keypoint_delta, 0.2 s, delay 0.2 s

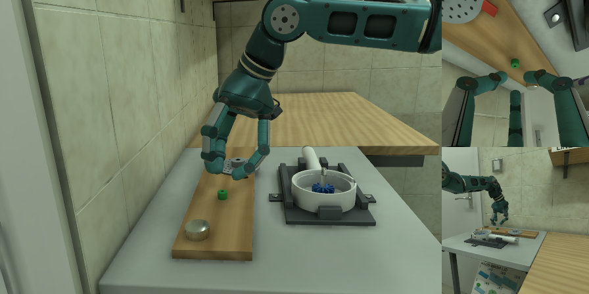R -5 196 496, -33 87 -35, 32 -25 -91, 30, tips 0 -23 153, 20 12 152, -20 12 153. Base. Camera 1064, -1 31 95, 100 4 0

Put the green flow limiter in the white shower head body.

R500536500488494492493488486t500499499i500500500m499500499 B500500500
